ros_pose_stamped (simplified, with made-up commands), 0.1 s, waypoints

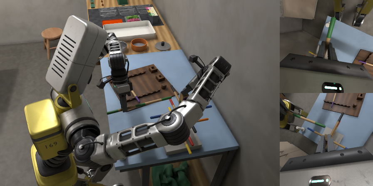R 496 -130 318, -24 48 -84, 89 45 0, 8. L 249 -50 254, -5 -35 -94, 12 93 -35, 10. Base. Camera -23 -724 1005, 34 66 -68, 89 -45 0
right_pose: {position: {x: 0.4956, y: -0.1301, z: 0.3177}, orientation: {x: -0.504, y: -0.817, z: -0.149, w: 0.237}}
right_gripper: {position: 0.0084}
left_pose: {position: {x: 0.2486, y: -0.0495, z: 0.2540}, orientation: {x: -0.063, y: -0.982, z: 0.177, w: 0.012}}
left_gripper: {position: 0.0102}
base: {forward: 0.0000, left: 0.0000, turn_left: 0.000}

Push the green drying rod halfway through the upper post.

right_pose: {position: {x: 0.4964, y: -0.1300, z: 0.3095}, orientation: {x: -0.507, y: -0.817, z: -0.145, w: 0.233}}
right_gripper: {position: 0.0000}
left_pose: {position: {x: 0.2522, y: -0.0691, z: 0.2551}, orientation: {x: -0.104, y: -0.976, z: 0.188, w: 0.020}}
left_gripper: {position: 0.0002}
